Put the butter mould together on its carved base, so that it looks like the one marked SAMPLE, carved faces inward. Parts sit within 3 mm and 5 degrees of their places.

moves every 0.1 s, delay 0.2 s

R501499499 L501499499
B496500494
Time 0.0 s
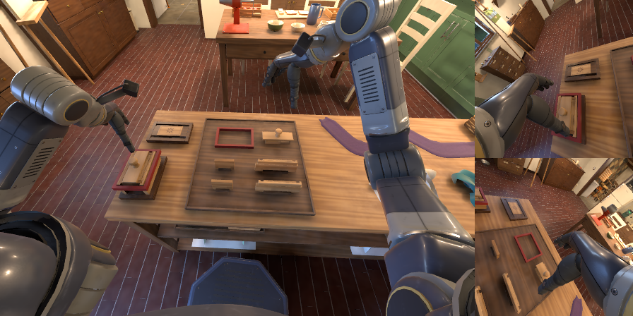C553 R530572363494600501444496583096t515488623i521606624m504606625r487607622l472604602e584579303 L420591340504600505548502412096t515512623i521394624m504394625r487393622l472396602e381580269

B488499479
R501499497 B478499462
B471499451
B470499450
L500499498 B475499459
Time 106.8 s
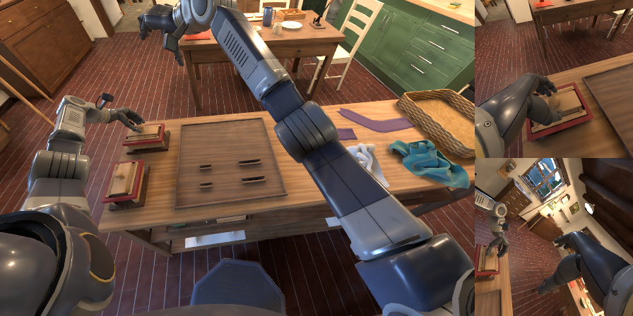C553 R446553388467584544418451531096t515488623i521606624m504606625r487607622l472604602e533559310 L390634396550587500517490402054t515484625i522415625m503415625r488403622l473408608e401582300

L507466484i500504500r500506500l500503501
L511468474m500502500r500506500l500504502e481511471
L514472465r500506500l500505502e481514465
L517477459r500506500l500506501e485517464
L517482461r500507500l500507501e490516468
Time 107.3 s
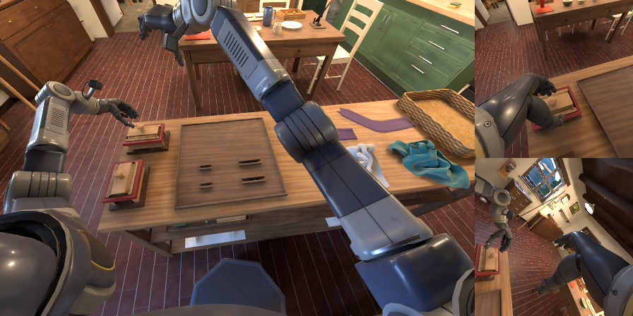C553 R446553388467584544418451531096t515488623i521606624m504606625r487607622l472604602e533559310 L394618386549587500517491402054t515488624i521419625m504418625r488411622l472409608e392588286

L514485466
L511488474
L508491481
L506495487
L504496492
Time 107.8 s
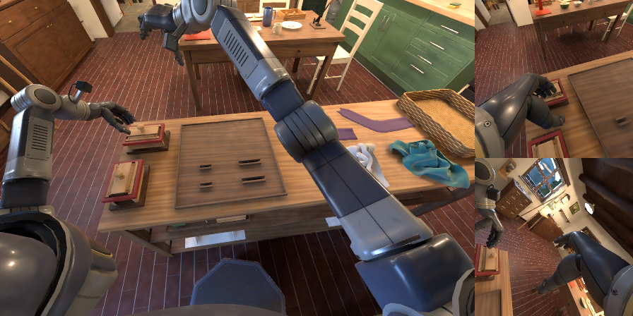C553 R446553388467584544418451531096t515488623i521606624m504606625r487607622l472604602e532559310 L401611370549587500517491402054t515488624i521419625m504418625r488418622l472416609e389594273

L502497495
hold
hold
hold
hold
hold
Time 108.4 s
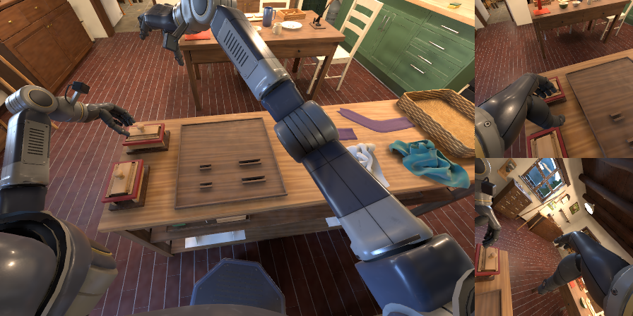C553 R446553388467584544418451531096t515488623i521606624m504606625r487607622l472604602e532559310 L402610368550587500517490402054t515488624i521419625m504418625r488418622l472416609e389595271

L501499500
hold
hold
hold
hold
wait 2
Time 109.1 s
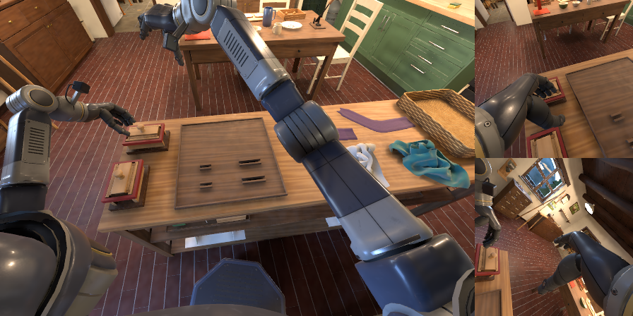C553 R446553388467584544418451531096t515488623i521606624m504606625r487607622l472604602e532559310 L402610368550587500517490402054t515488624i521419625m504418625r488418622l472416609e389595271

hold
hold
hold
hold
hold
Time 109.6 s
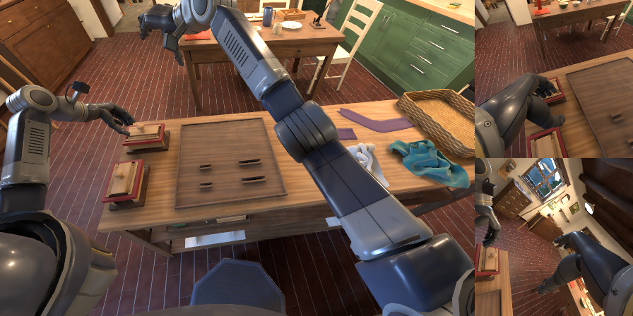C553 R446553388467584544418451531096t515488623i521606624m504606625r487607622l472604602e532559310 L402610368550587500517490402054t515488624i521419625m504418625r488418622l472416609e389595271

done
